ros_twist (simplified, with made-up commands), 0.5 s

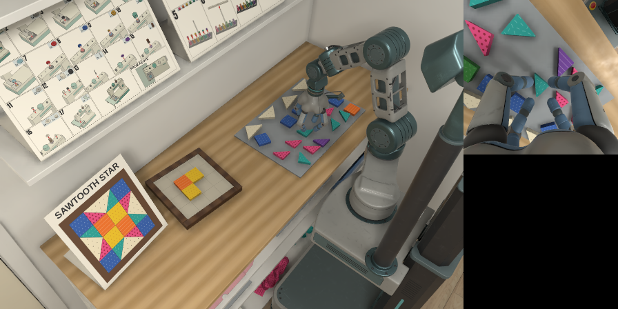R 427 -211 68, 0 1 -100, 5 100 1, 45, tips 0 -32 158, 32 0 157, 0 32 157, -32 0 157. Base. Camera -102 852 1229, 43 -49 -76, -76 -65 -1

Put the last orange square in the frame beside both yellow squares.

twist: {linear: {x: -0.088, y: -0.308, z: -0.003}, angular: {x: 0.00, y: 0.00, z: 0.04}}
gripper: {position: 0.045}
thumb: {thumb_x: 0.000, thumb_y: 0.000, thumb_z: 0.000}
index: {index_x: 0.000, index_y: 0.000, index_z: 0.000}
middle: {middle_x: 0.000, middle_y: 0.000, middle_z: 0.000}
ring: {ring_x: 0.000, ring_y: 0.000, ring_z: 0.000}
cmd_vel: {linear: {x: 0.000, y: 0.000}, angular: {z: 0.000}}
